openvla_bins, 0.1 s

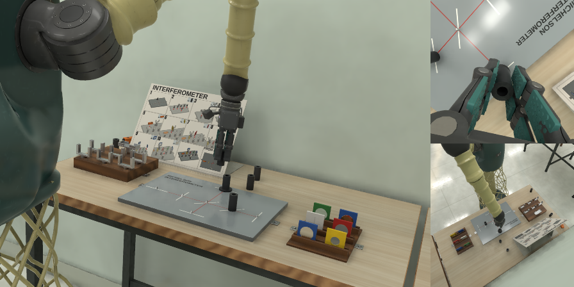R 22 33 1562, -16 96 25, -7 -26 96, 21. Base. Camera 590, 9 -96 -28

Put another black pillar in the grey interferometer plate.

110 131 116 133 104 119 1 128 128 128
